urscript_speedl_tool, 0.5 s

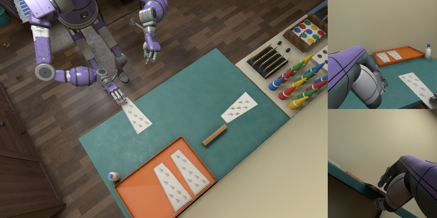R -224 1019 439, 54 47 -70, 28 -88 -37, 25, tips 15 27 125, 21 66 125, 4 67 125, -13 67 121. L -80 832 576, -27 81 -52, -56 31 77, 0, tips 21 -44 80, 18 -48 124, 7 -44 74, -10 -40 66. Base. Camera 1021, 1 93 36, 100 -1 0

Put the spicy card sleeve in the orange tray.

speedl(in_tool([-0.001, 0.002, 0.004, 0.00, 0.00, 0.00]), a=5) # right
rq_move(216) # right
set_thumb([0.000, 0.012, 0.000]) # right
set_index([0.000, -0.010, 0.000]) # right
set_middle([0.000, -0.010, 0.000]) # right
set_ring([0.000, -0.008, 0.000]) # right
speedl(in_tool([0.000, 0.000, 0.000, 0.00, 0.00, 0.00]), a=5) # left
rq_move(255) # left
set_thumb([0.000, 0.000, 0.000]) # left
set_index([0.000, 0.000, 0.000]) # left
set_middle([0.000, 0.000, 0.000]) # left
set_ring([0.000, 0.000, 0.000]) # left
set_base([0.000, 0.000, 0.000])
